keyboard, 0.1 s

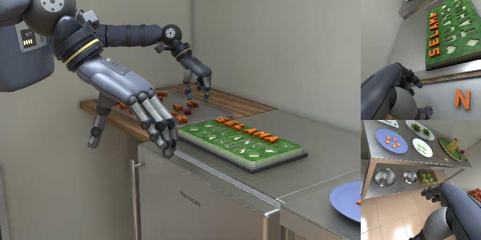R -77 259 714, 0 100 0, 98 0 -21, 96, tips 15 -12 123, 21 106 124, 4 106 125, -13 107 122, -28 104 102. L 49 433 1629, 0 100 -1, -86 1 50, 25, tips 15 -19 125, 15 -75 125, 6 -43 74, -9 -41 66, -21 -39 59. Base. Camera 510, 0 30 95, 100 2 0

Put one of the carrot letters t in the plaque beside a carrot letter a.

L> a13 f3 w18 e4
